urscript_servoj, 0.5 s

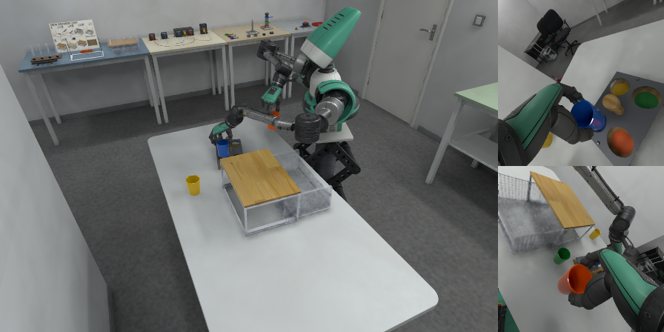R joints 113 19 -85 125 79 -69 62, 291 126 216, -1 1 -100, 63 77 0, 52, tips 16 12 125, 23 80 126, 6 78 125, -10 43 56, -22 42 51. L joints 107 63 -105 109 75 -52 33, 534 213 119, 0 0 -100, -94 33 0, 53, tips 15 -11 124, 24 -79 126, 6 -79 125, -10 -43 56, -22 -42 51. Torso joints 293. Base. Camera 400 1513 930, 1 -81 -59, -100 1 -2
servoj([1.9707, 0.3301, -1.4854, 2.1741, 1.3734, -1.2013, 1.0842]) # right
rq_move(117) # right
set_thumb([0.016, 0.012, 0.125]) # right
set_index([0.023, 0.080, 0.126]) # right
set_middle([0.006, 0.078, 0.125]) # right
set_ring([-0.010, 0.043, 0.056]) # right
set_little([-0.022, 0.042, 0.051]) # right
servoj([1.8625, 1.1075, -1.8240, 1.8973, 1.3128, -0.9095, 0.5675]) # left
rq_move(114) # left
set_thumb([0.015, -0.011, 0.124]) # left
set_index([0.024, -0.079, 0.126]) # left
set_middle([0.006, -0.079, 0.125]) # left
set_ring([-0.010, -0.043, 0.056]) # left
set_little([-0.022, -0.042, 0.051]) # left
set_torso([0.293])
set_base([0.000, 0.000, 0.0000])

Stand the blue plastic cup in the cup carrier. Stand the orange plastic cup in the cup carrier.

servoj([1.9701, 0.3300, -1.4863, 2.1743, 1.3723, -1.2007, 1.0845]) # right
rq_move(156) # right
set_thumb([0.016, 0.021, 0.124]) # right
set_index([0.022, 0.075, 0.125]) # right
set_middle([0.006, 0.074, 0.124]) # right
set_little([-0.021, 0.041, 0.051]) # right
servoj([1.8342, 1.1017, -1.8794, 1.8688, 1.2943, -0.8278, 0.5685]) # left
rq_move(153) # left
set_thumb([0.015, -0.020, 0.123]) # left
set_index([0.023, -0.074, 0.125]) # left
set_middle([0.006, -0.076, 0.124]) # left
set_little([-0.021, -0.041, 0.052]) # left
set_base([0.000, 0.000, -0.0002])
